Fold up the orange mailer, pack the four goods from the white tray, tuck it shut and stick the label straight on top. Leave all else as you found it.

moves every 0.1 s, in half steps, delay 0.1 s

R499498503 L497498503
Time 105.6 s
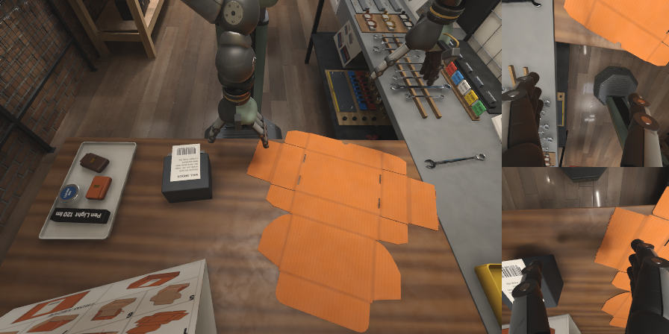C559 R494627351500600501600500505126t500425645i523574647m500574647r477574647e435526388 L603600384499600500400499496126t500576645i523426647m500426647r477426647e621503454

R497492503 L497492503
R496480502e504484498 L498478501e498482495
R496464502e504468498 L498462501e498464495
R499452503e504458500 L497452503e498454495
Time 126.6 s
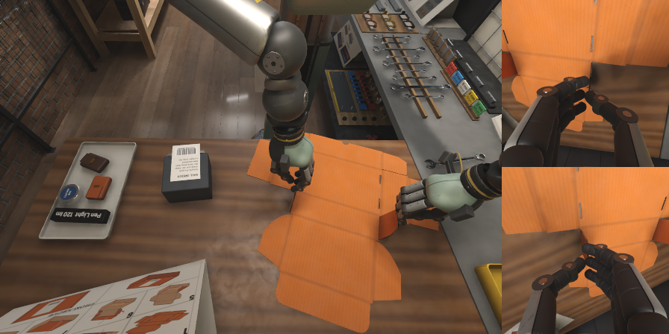C559 R528625318522597486592475471000t500491643i523504646m500507647r477504646e453525362 L591625295474597502591525468000t500508644i523496646m500492648r477496646e641530359

R518512496502502519500t500491501m500509499 L484512507491500484500m500491500
R505518502 L494518507
R499530503m500502500r500502500 L498530505
R498540501 L499538503
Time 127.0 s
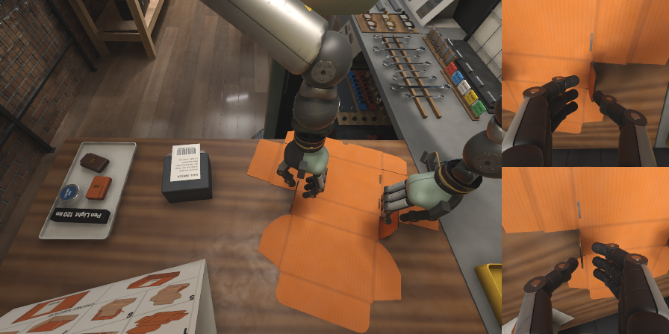C559 R532629316507599488595490469021t500480645i523519646m500518646r477519647e468523355 L588629296487599495594511468022t500520645i523482646m500481647r477482646e636529358

R500538500 L500538500
R501528502 L501528502
R502514504 L500514504
L500502504
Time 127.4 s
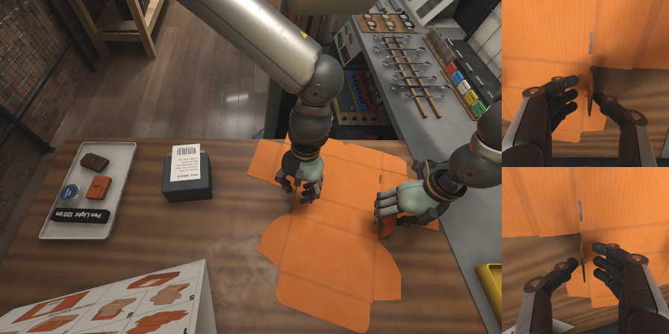C559 R532636316507599488595490469022t500480645i523519646m500519647r477519647e469528354 L588636296487599495594511468023t500521645i523481646m500481647r477481646e635534357

hold
hold
hold
hold
R500498500 L500498500
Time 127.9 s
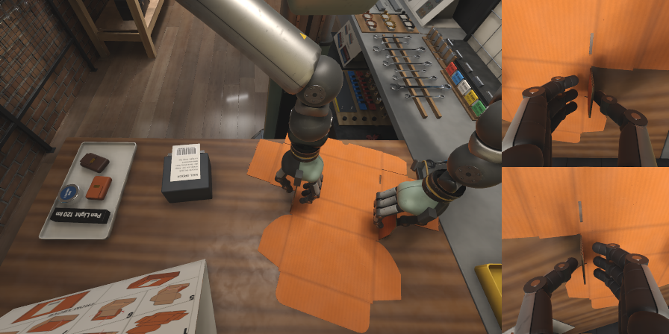C559 R532637316507599488595489470022t500480645i523519646m500519647r477519647e469528354 L588637296487599495594511468023t500521645i523481646m500481647r477481646e635535357

R502498499 L502498499
hold
R501498502
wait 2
Rt500503500i500497500m500496500r500496500 Lt500497500i500503500m500505499r500502500
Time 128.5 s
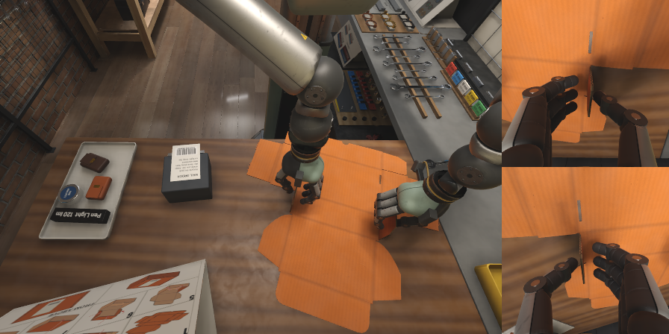C559 R532637315507599488595489470022t500480645i523519646m500519647r477519647e469528354 L588637295487599495594511468023t500521645i523481646m500481647r477481646e635535357

Rt500505500i500496500m500494500r500495500 Lt500496500i500504500m500506499r500504500
Ri500496500r500495500 Lt500496500m500506499
Rt500505500i500496500m500494500r500495500 Lt500496500i500504500m500505500r500504500
Rt500505500i500496500m500494500r500495500 Lt500496500i500504500m500504500r500504500
